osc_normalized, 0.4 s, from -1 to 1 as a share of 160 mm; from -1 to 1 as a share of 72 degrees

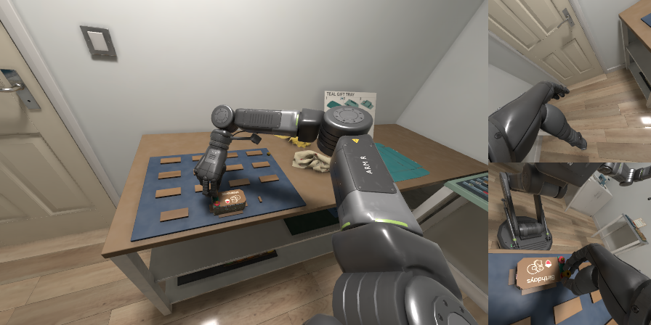R 464 -228 74, 0 -1 -100, -55 83 -1, 10, tips 15 35 124, 24 60 125, 7 60 125, -9 40 58, -21 40 52. L 405 450 289, 0 0 -100, -100 0 0, 96, tips 15 12 123, 21 -106 124, 4 -106 125, -13 -107 122, -28 -104 102. Base. Head -38 30. Camera 152 -54 470, 59 -53 -61, -60 -79 11

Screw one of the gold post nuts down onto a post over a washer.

[-0.006, -0.004, 0.000, 0.002, 0.003, -0.613, 1.00, 0.000, 0.000, 0.000, 0.001, -0.007, -0.004, 0.000, 0.000, 0.000, -0.006, 0.001, -0.002, -0.003, 0.008, -0.006, -0.002, 0.000, 0.001, 0.000, 0.000, 0.000, -1.00, 0.000, 0.000, 0.000, 0.000, 0.000, 0.000, 0.000, 0.000, 0.000, 0.000, 0.000, 0.000, 0.000, 0.000, 0.000, 0.000, 0.000, 0.000, 0.000, 0.000]
